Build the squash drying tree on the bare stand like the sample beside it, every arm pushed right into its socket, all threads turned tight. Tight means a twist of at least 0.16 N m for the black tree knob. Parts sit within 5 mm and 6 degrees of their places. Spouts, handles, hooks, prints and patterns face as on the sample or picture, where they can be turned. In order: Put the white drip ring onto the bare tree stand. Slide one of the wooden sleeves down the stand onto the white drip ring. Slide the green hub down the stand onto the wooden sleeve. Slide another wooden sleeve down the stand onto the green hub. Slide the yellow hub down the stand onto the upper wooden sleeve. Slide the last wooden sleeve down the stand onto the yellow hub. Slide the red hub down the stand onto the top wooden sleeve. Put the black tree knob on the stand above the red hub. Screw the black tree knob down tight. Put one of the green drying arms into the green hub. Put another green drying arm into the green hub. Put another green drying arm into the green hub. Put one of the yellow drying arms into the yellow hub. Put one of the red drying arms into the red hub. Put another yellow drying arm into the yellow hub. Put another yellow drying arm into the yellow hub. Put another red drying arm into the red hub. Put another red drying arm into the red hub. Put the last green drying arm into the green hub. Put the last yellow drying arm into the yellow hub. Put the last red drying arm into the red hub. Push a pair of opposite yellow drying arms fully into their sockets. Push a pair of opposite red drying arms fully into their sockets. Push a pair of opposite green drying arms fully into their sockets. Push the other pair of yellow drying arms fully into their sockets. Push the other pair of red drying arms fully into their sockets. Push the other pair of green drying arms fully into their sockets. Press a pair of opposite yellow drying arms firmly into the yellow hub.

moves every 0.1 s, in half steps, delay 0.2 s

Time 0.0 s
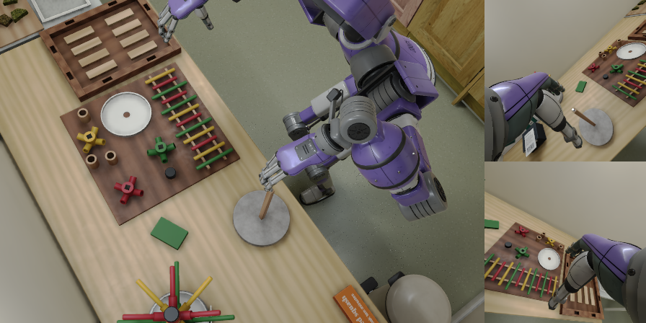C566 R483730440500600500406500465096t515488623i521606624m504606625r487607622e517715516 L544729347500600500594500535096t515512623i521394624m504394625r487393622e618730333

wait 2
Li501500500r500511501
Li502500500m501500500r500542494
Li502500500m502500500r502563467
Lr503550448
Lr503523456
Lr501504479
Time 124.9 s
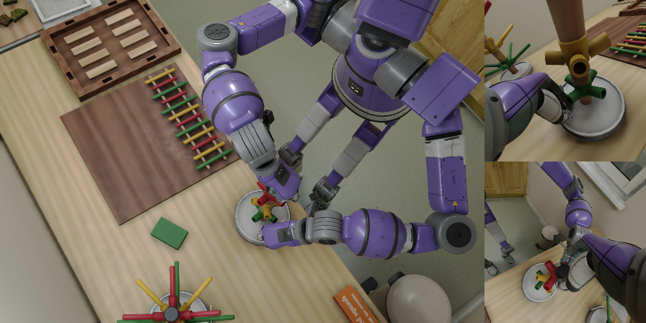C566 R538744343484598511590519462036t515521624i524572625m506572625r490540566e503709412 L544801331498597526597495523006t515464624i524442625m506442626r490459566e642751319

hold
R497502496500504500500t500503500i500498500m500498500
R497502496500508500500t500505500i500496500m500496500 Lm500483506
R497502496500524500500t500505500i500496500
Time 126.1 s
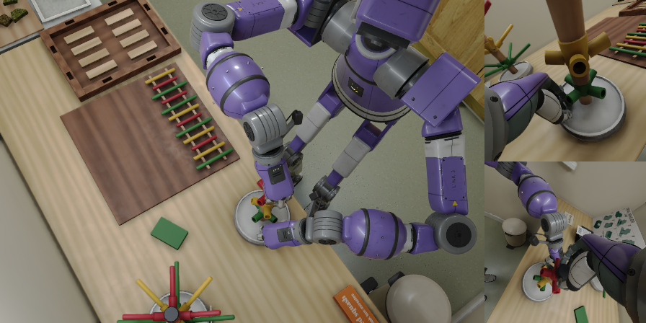C566 R538744342497598520530520407028t514524625i524567625m506567625r490540566e499701421 L544801331498597526597495523006t515464624i524442625m506442625r490459566e643752319

R495500497500624500500i498488497m500488496r500500497
R495500497500622500500e546454465
R494500499500624500500t503522493r500500497 Lm501484507
R496500500500624500500i499490497e558470449
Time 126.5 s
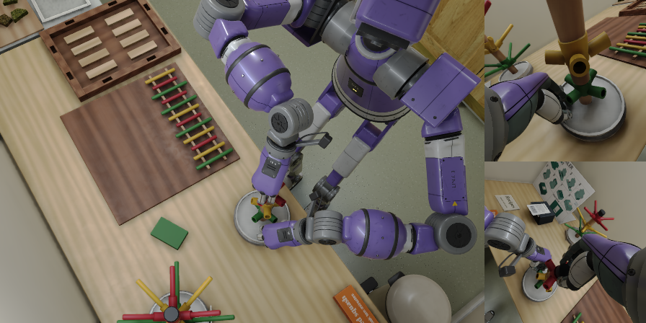C566 R537745342513598515447519417025t514526624i524566625m506566625r490540562e504690420 L544801331498597526597495523007t515464624i524442625m506442625r490459566e643752319

R497500501500622500500r500501497
R497500501500622500500
R497500501500622500500
R499500502501620498500m499490496r500501498 Lm500484507
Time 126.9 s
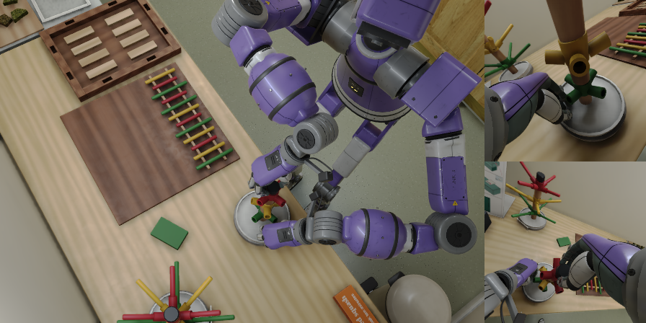C566 R537745342519598498402519490024t514526624i524565625m507566625r490541559e515684410 L544801331498597526597495523007t515464624i524442625m507442625r490459566e642752319

R500500500501612498500
R500500500501572498500
R498500499500526500500
hold
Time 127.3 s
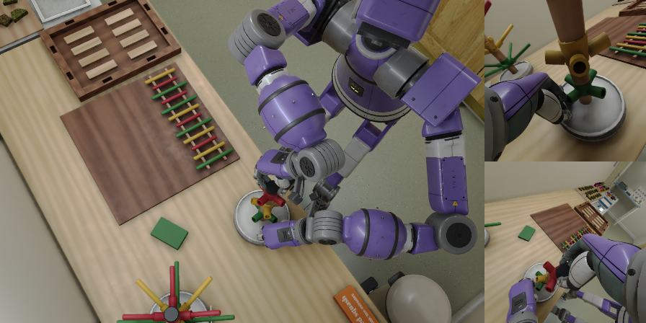C566 R537745343511598484429519568024t513526624i524565625m506566625r490542556e523687401 L544801331498597526597495523006t515464624i524442625m506442625r490459566e642751319

hold
Rt503517495i499493498m500492497r500501500
R496500498501494498500t501506499i499497499m500497499 Lm501484506
R496500498501476498500t500499500i500501500m500501500r500499500
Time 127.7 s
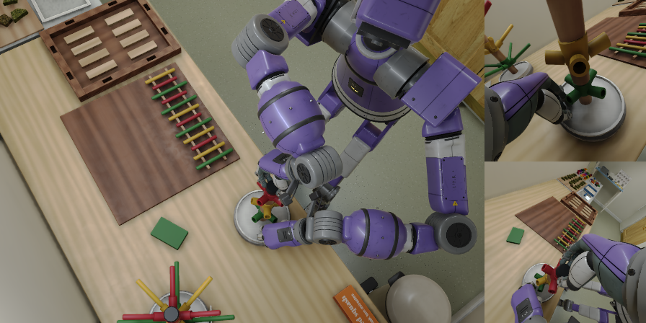C566 R537745343509598483437518576024t513526624i524565625m506566625r490542556e524688400 L544801331498597526597495523006t515464624i524442625m506442625r490459566e643751319

R496500495499454497500t500499500i500501500r500499500
R497500494498422499500t500499500i500502500m500502500e478480529
R497500494498394499500t500499500i500502500m500502500e472470540 Lm500485506
R497500494500382500500t500496500i500505500m500505500r500500502
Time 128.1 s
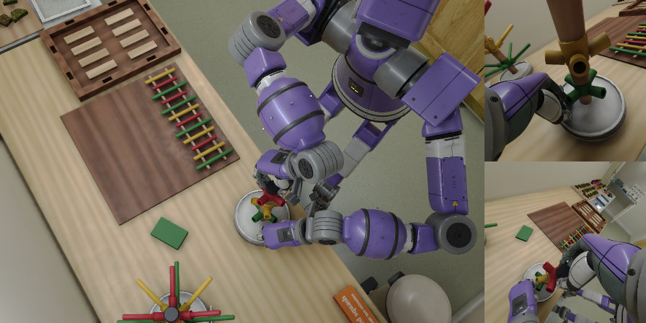C566 R537745342514598486421519558029t513523625i524567625m506567625r490542556e523688401 L544801331498597526597495523006t515464624i524442625m506442625r490459566e643751319

R498502495500378500500t501497500m500505500r500499505
R499502493501376498500r500498506
R501500494501380498500t501500500i500502500m500501500r500499506
R503502495500380500500t501501500r500500505
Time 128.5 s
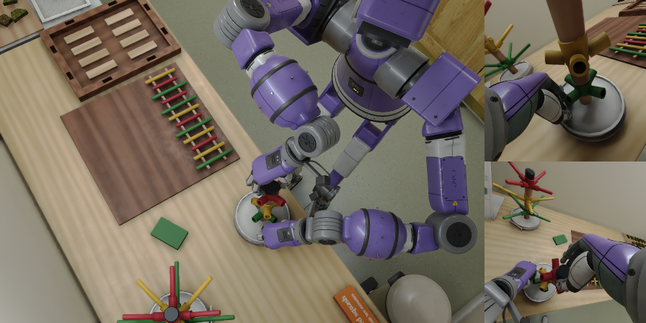C566 R537744342519598501404519478036t514520625i524571625m506573625r490541559e514684410 L544801331498597526597496523006t515464624i524442625m506442625r490459566e643751319

R503502495500376500500e451540542
R502502496500378500500r500500502 Lm501485507
R502502496501378498500
R501502498501378498500e477550508
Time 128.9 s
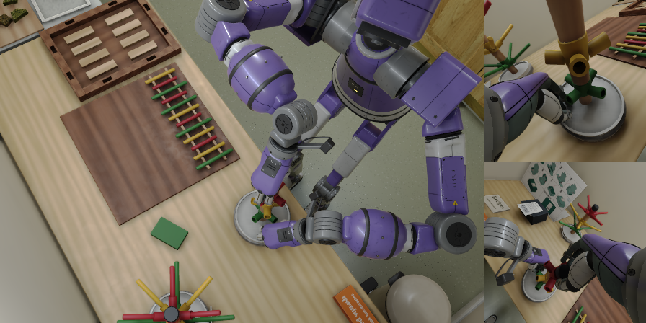C566 R537744342511598516456519412037t515521625i524573625m506573625r490541565e503691420 L544801331498597526597495523006t515464624i524442625m506442625r490459566e643751319

R503502499501378498500
R503500499500380500500
R503502499500380500500
R502502501500378500500e527532449
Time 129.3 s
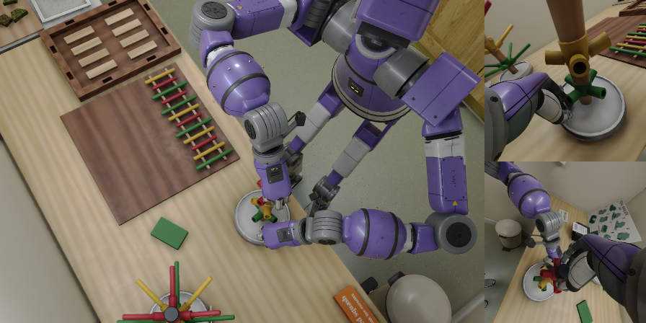C566 R538744342496598520540520411037t515521625i524573625m506573625r490540566e499702421 L543801331498597526597495523006t515464624i524442625m506442625r490459566e643751319

R501502503500384500500e534512448
R500502500498428499500
R498502499500472500500
Lm500484506
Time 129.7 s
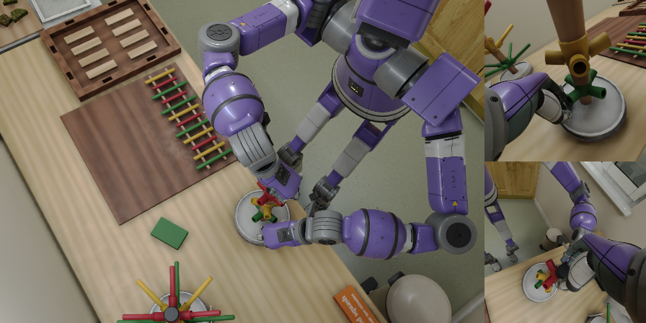C566 R538744343483598510593519469037t515521625i524573625m506573625r490540566e503709412 L543801331498597526597496523006t515464624i524442625m506442625r490459566e642751319

hold
R499502497500500500500t500503500i499498500m500497500
R499502497500502500500t500506500i499495500m500495500
R497502496500506500500
R497502496500524500500t500500499i500495500m500495500
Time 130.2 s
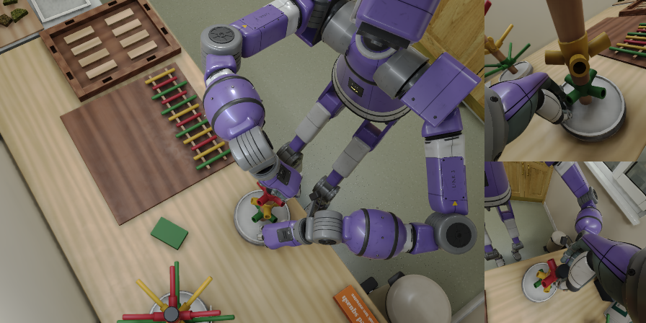C566 R538744343483598509595519474034t515523625i524572625m506571625r490540566e505709410 L544801331498597526597495523006t515464624i524442625m506442625r490459566e642752319

R498502495500546500500t500499500i500496500m500495500e483486527
R498500495500580500500i500495500m500495500
R496500495500604500500t501505499i500499499m500499499
R493502496500618500500t501514497i499496499m500496498r500500498
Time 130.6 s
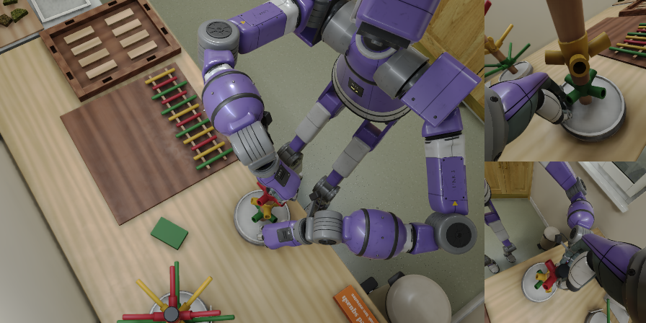C566 R538744342485598513585519451029t515523625i524567626m506567626r490540566e503708413 L544801331498597526597495523006t515464624i524442625m506442625r490459566e643751319

R493502496500622500500t502522494i499492497m500492496r500500497e490450540
R496500495498622499500t502522494i499489497m500489496e504440522
R496500495498620499500t502522494i499488497m500488496r500500497
R495500497500622500500r500500497e531442489
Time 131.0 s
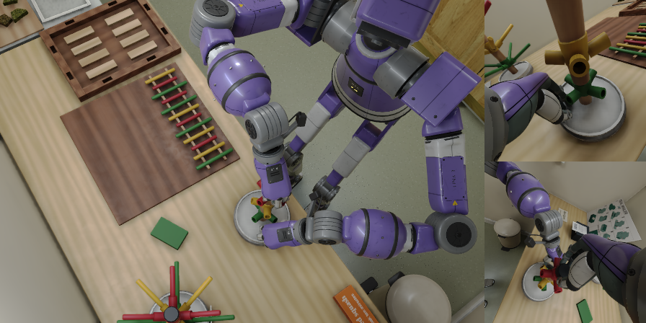C566 R537745342499598520520520404025t515526624i524566625m506566625r490540564e499700422 L544801331498597526597495523006t515464624i524442625m506442625r490459566e643751319

R495500497500622500500t503522493
R496500498500622500500i498490497r500500497e550450465
R496500500500622500500
R496500500500624500500 Lm501485506
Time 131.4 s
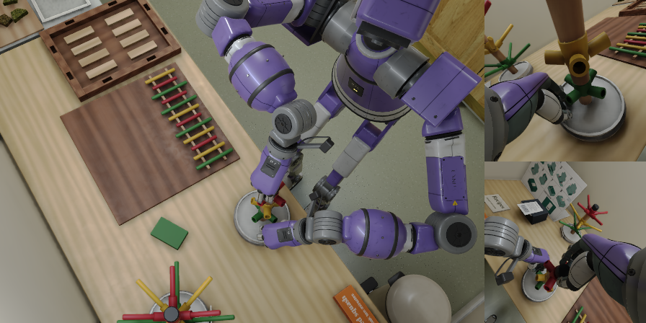C566 R537745342515598513438519424024t514525624i524565625m507565625r490540560e504688420 L544801331498597526597495523006t515464624i524442625m506442625r490459566e642751319

R496500500501622498500m499490496r500501498e559482448
R497500501501622498500
R499500502500624500500
R500500500500622500500t504523493r500501499e527544449
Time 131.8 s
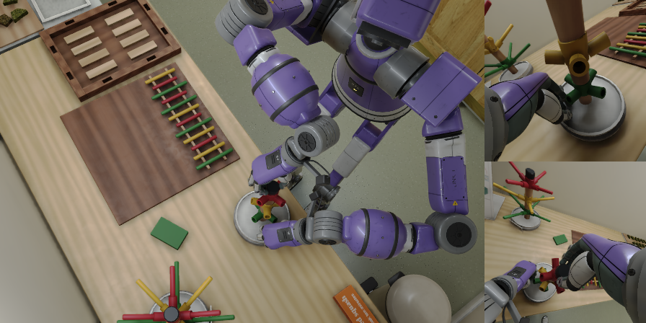C566 R537745342519598496402519500024t514525624i524565625m506565625r490541558e516682411 L544801331498597526597495523007t515464624i524442625m506441625r490459566e642751319

R500500500501612498500 Lm501485507
R500502500502574496500
R501500498503528499500 Lm501486507
R499500497501506498500
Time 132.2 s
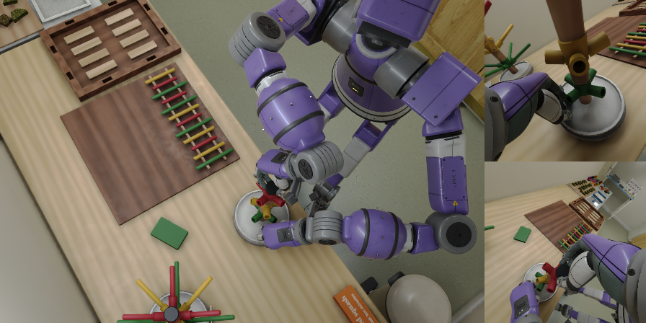C566 R537745343510598483433519572024t514526624i524565625m506565625r490542556e523688401 L544801331498597526597496523007t515464624i524442625m507442625r490459566e643751319

Lm500486506
Rt503517495i499492497m500492497r500501499
R496500498501498498500t501506499i500497499m500497499r500501500
R495500497501494498500t500499500i500501500m500501500r500499500
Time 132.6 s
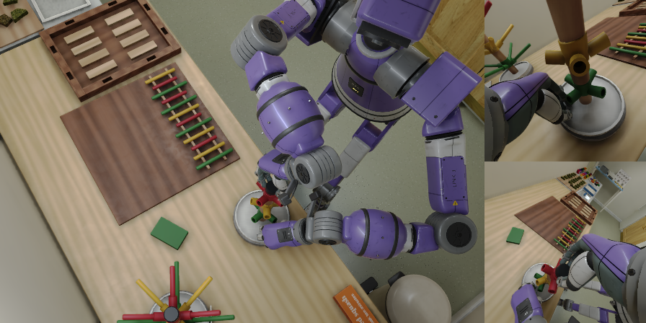C566 R537745343509598483438519576024t515526624i524565625m506565625r490542556e524689400 L543801331498597526597496523006t515464624i524442625m506442626r490459566e642751319

R496500495500486500500t500499500i500501500m500501500r500499501
R497500496498472499500t500499500i500502500m500502500
R497502494498434499500t500499500i500503500m500502500
R497502494500400500500t501496500i500505500m500505500r500500501e474474536
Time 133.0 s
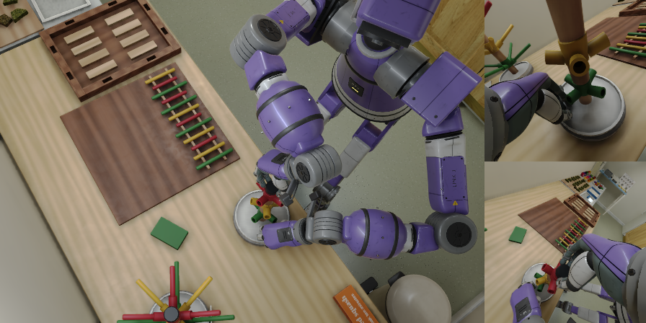C566 R536745342510598484432519571028t514523624i524567625m506567625r490542556e523689400 L543801331498597526597496523006t515464624i524442625m506442626r490459566e642751319

R497502494500382500500m500506500r500499505
R498500495501378498500t500499500m501505500r500498506
R501500494501380498500m501501500r500499506
R501502494500378500500t500501500r500500504
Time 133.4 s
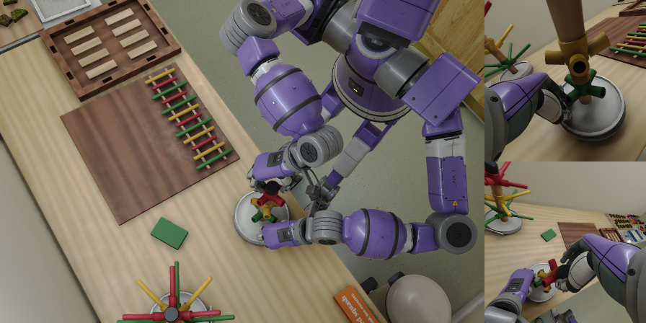C566 R536745342519598494402519508037t515520624i524572625m506573625r490541560e518685407 L544801331498597526597496523007t515464624i524442625m506442626r490459566e642751319

R500502496500376500500m500499500r500500503e445530548
R500502496500378500500
R502502496500380500500e458540537
R504502497501380498500
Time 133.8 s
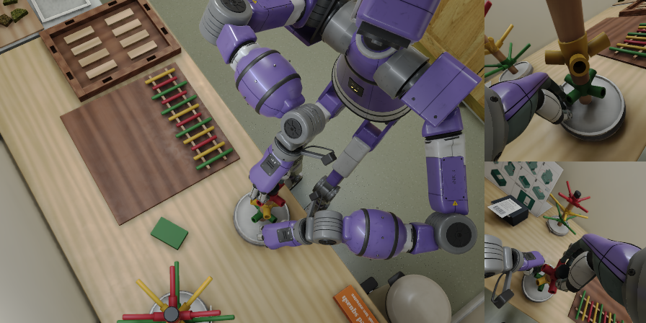C566 R537745342516598512432519429036t515521624i524572625m507573625r490540565e506690417 L543801331498597526597496523006t515464624i524442625m506442626r490459566e643751319

R504500497501378498500
R501502498498380499500e486550497 Lm501487505
R501502498498378499500
R503502499500380500500
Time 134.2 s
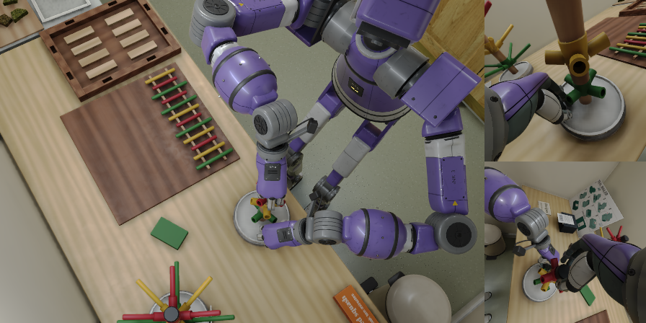C566 R537744342501598520512519403036t515521624i524572625m506573625r490540566e499699422 L543801331498597526597496523006t515464624i524442625m506442626r490459566e643751319

R504502502500378500500
R502502501500386500500e532516449
R500502500500428500500 Lm500487506
R498500499500470500500
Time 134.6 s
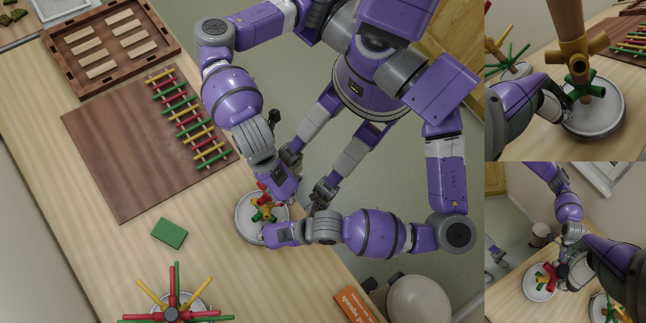C566 R537745342487598513582518446036t515521624i524572625m506573625r490540566e500709415 L543801331498597526597496523006t515464624i524442625m507442625r490459566e643752319

hold
hold
R499502497499504502500t500503500i500498500m500497500
R499502497499506502500t500505500i500496500m500495500
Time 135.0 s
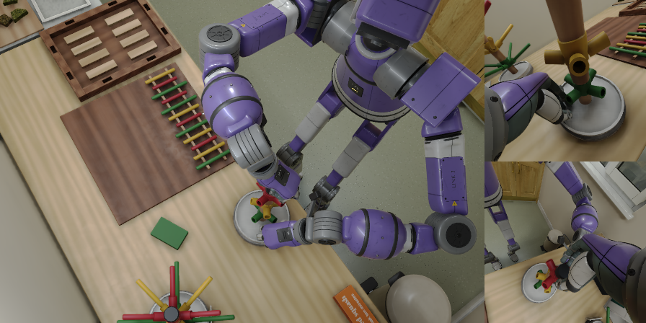C566 R537744342484598510592518466036t515521624i524572625m506573625r490540566e504709411 L543801331498597526597495523006t515464624i524442625m506442625r490459566e642752319

R499502497502514501500t500505500i500496500m500495500
R497502496502530501500t500505500i500496500m500495500e492490516
R497502496500566500500t500499500i500496500m500499500 Lm500487507
R496502495500600500500t501501500i499500500m500499500e474468549
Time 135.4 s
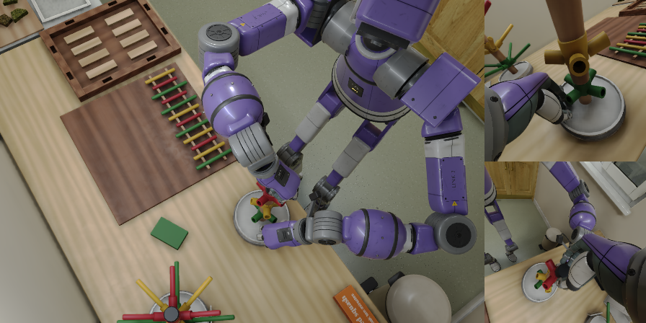C566 R537745342484598511589519459029t515524625i524568625m506569625r490540566e503709412 L543801331498597526597496523007t515464624i524442625m506442625r490459566e642752319

R496504495500618500500t501510498i499497499m500495498r500500499
R496500495500620500500t502519495i499493498m499491497r500500497
R496500495498620499500t502524493i499489497m499488496 Lm501487506
R496500495498620499500r500500497e517442507
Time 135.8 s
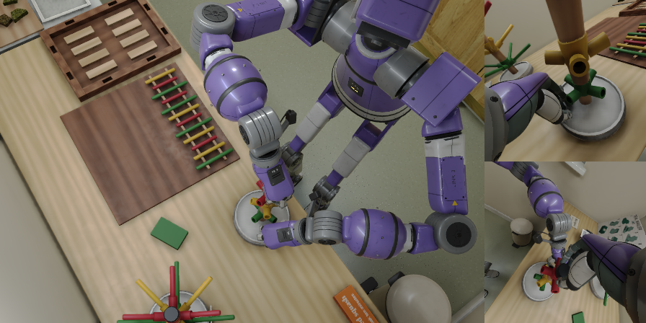C566 R537745342495598520539520410027t515525625i524567625m507567625r490540565e499703420 L543801331498597526597496523006t515464624i524442625m506442626r490459566e642751319

R495500497500622500500i498489497m500489496r500500497
R495500497500624500500t503523493m500490496e542446472
R495500497500624500500r500500497
R496500500500624500500e556460455
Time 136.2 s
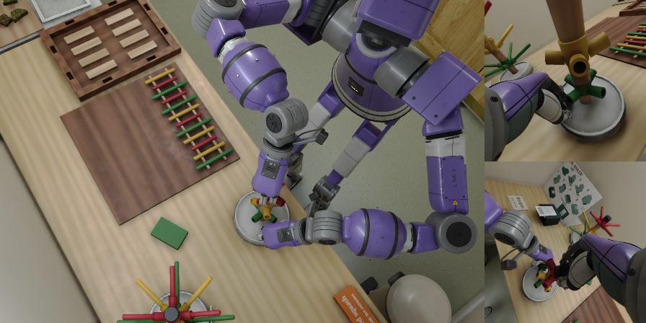C566 R537745342511598516457519412024t514526624i524566625m506566625r490540561e502692422 L543801331498597526597496523006t515464624i524442625m506442625r490459566e642751319

R496500500501624498500r500501497
R497500501501622498500e557480451
R497500501501622498500
R499500502502624501500i499491497r500501499
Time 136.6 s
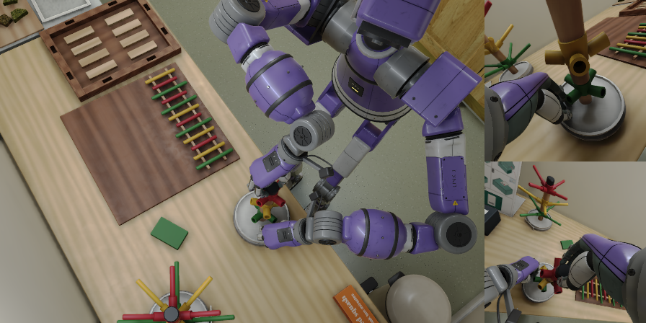C566 R537745342520598500404519477024t514526624i524565625m506565625r490541558e512684413 L543801331498597526597496523006t515464624i524442625m506442626r490459566e642751319

R500500500503624499500e530544448
R500500500501616498500e517554455
R500500500501576498500r500501499
hold
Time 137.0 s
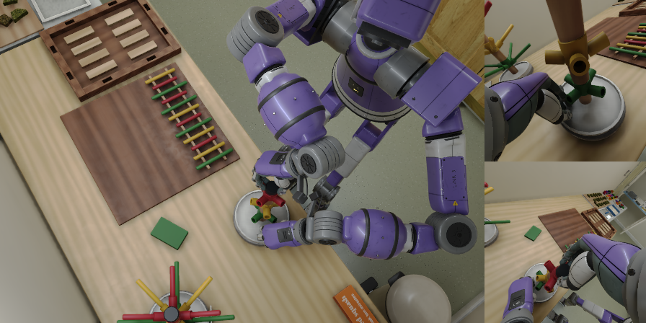C566 R536745342512598485422519560024t513526624i524565625m506566625r490542556e522686403 L544801331498597526597496523006t515464624i524442625m506442626r490459566e642751319

hold
Lm500487505
Rt503518495i499493498m500492497
R496498498t501506499i500498500m500497500
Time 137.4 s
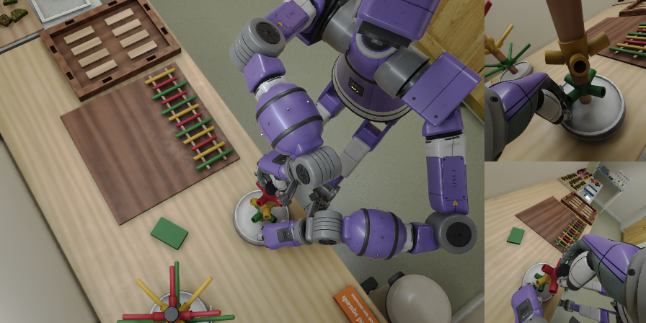C566 R536745342509598483437518576024t513526624i524565625m506566625r490543556e523690399 L543801331498597526597496523006t515464624i524442625m506442626r490459566e642751319

R496498498501496498500t500499500i500501500m500501500
R496498498501486498500t500499500i500501500m500501500
R497500496498470499500t500499500i500502500m500502500
R496500495498434499500t500499500i500503500m500502500e483484520
R497502494500400500500t500496500i500504500m500505500r500499502e476470537
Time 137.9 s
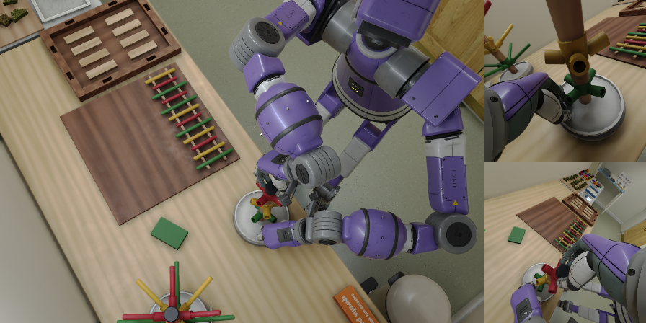C566 R536745342510598484434519573028t513524625i524567625m506567625r490543556e523690400 L543801331498597526597496523007t515464624i524442625m506442625r490459566e642751319

R497502494500382500500t501497499m500505499r500499505
R498500495501380498500i500503500m500503499r500497506e453490550 Lm500487506
R501500494501378498500t501500500m500501500r500498506
R501500494500378500500r500499505
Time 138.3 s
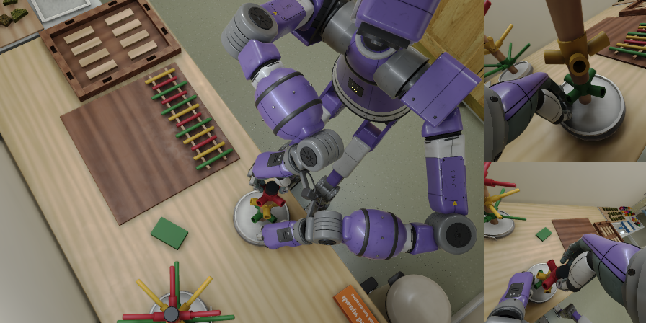C566 R536745342518598492404519519036t513520625i524570625m506572625r490542558e517686406 L544801331498597526597496523007t515464624i524442625m506442625r490459566e642752319

R503502495500380500500t501501500r500500504
R503502495501378498500
R502502496501380498500
R502502496498378499500e464546529 Lm501488507
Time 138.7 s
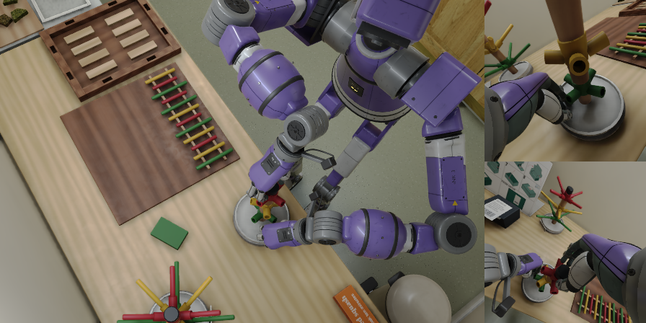C566 R537745342517598510424519437037t514520624i524572625m506573625r490540565e506690417 L543801331498597526597496523007t515464624i524442625m506442625r490459566e642751319

R504502497498378499500
R503502499500378500500
R502504501502376501500
R503502499500376500500
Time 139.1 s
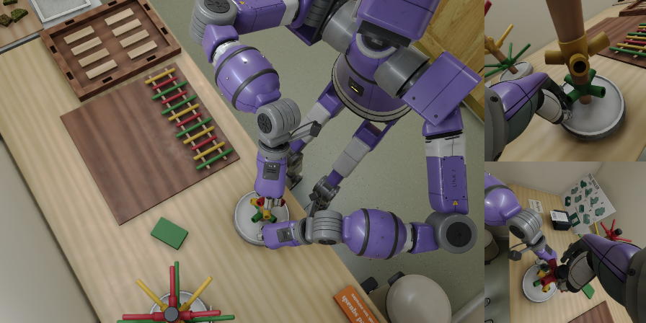C566 R537744342504598519500519402036t515521624i524572625m506573625r490540566e499699422 L543801331498597526597496523006t515464624i524442625m506442626r490459566e643751319

R502502501500378500500
R502502501500386500500e531512451
R500500500500424500500
R499500497500472500500 Lm500486506
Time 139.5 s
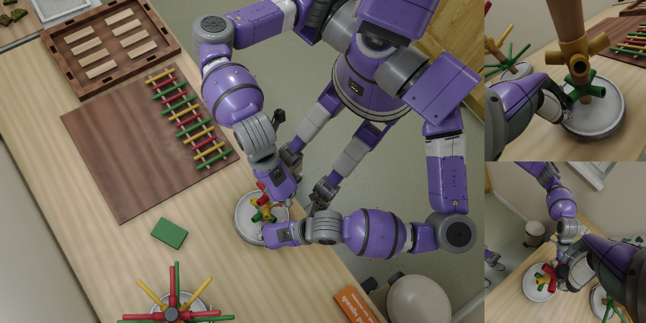C566 R537745342488598515575519437036t515521624i524572625m506573625r490540566e501709416 L543801331498597526597496523006t515464624i524442625m506443626r490459566e642751319

hold
hold
R498502499500502500500t500502500i499498500m500497500
R498502499500506500500t500504500i499496500m500495500 Lm501486505
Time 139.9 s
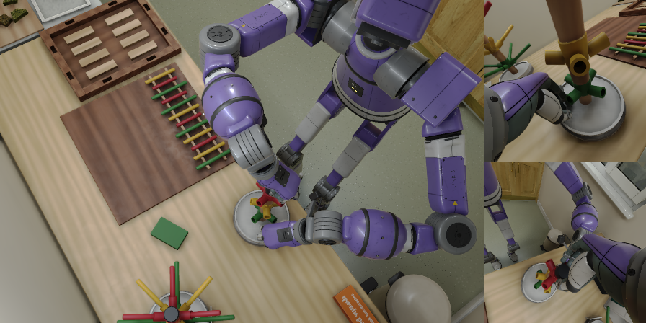C566 R537745342484598510592518466036t515521624i524572625m506573625r490540566e504709411 L543801331498597526597496523006t515464624i524442625m506443626r490459566e642751319

R498502499500514500500m500495500
R497502496500528500500t500504500i500497500m500495500
R498502495502566501500t500498500i500497500m500498500e481482531
R497502494502602501500t500498500i500497500m500500499
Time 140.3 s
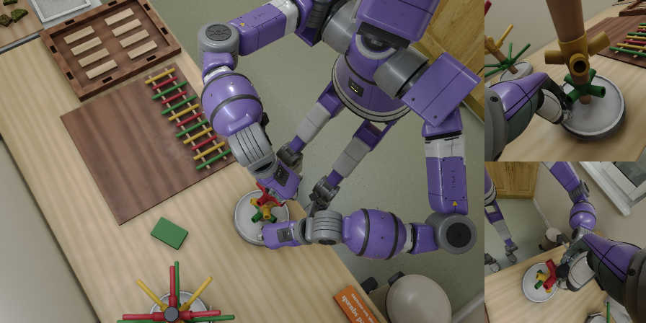C566 R537745342485598511589518459030t515524624i523569625m506569625r490540566e503709412 L543801331498597526597496523006t515464624i524442625m506442625r490459566e642751319

R496500495500616500500i500499501m500501500
R495500497498620499500t501513498i499496499m500493498r500500499e490448540 Lm500487506
R493502496500622500500t502526493i499490497m500487496r500500497
R495502497500622500500t504534488i498485495m499484494
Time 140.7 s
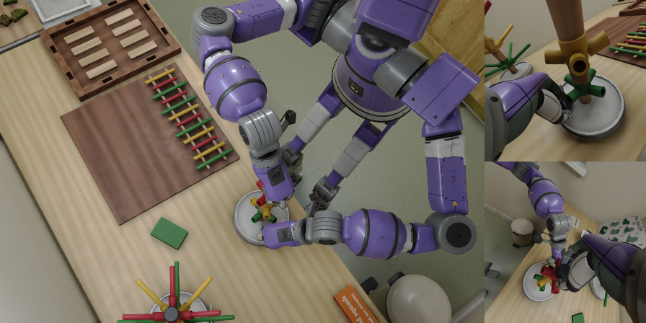C566 R537745342495598519540520411030t515522624i524567626m506569625r490540566e499704419 L544801331498597526597496523007t515464624i524442625m507442625r490459566e643752319

R495502497500624500500t503531488i498485495r500500497
R495500497498622499500t503532488i498484495m499483494r500500497e536448478
R495500497500622500500m500483493
R494502499500624500500i498485495r500500497e553462456
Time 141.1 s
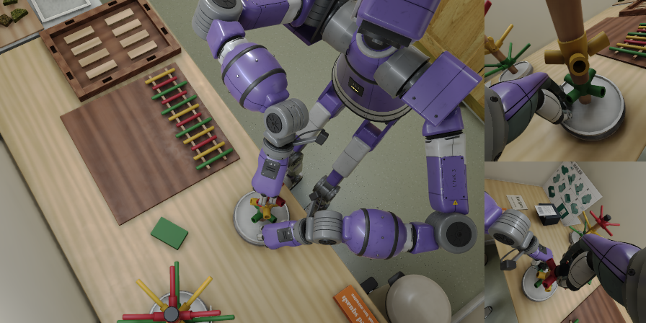C566 R537745342511598516457519412024t515527624i523566625m505566625r490540562e501693422 L544801331498597526597496523007t515464624i524442625m506442625r490459566e642751319

R496502500500622500500t503533487m500484493
R496502503500622500500r500501497e557484449
R496502503501624498500
R497500501501622498500 Lm501488506
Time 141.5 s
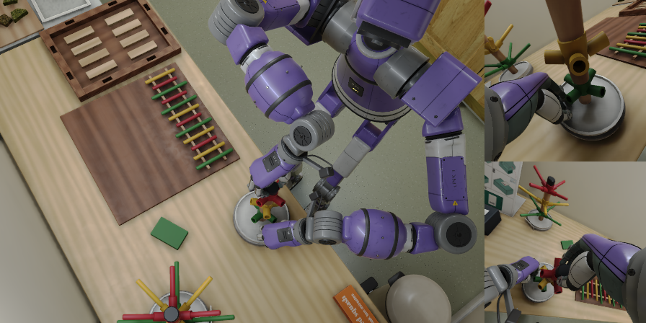C566 R536745342519598500404519478024t515526624i524564625m506565625r490540559e512685413 L544801331498597526597496523007t515464624i524442625m506442625r490459566e642751319

R499500502501620498500r500501499e538526450
R499502502503614499500
R500502500503574499500
R498500499501528498500t505533487r500501499 Lm500488506
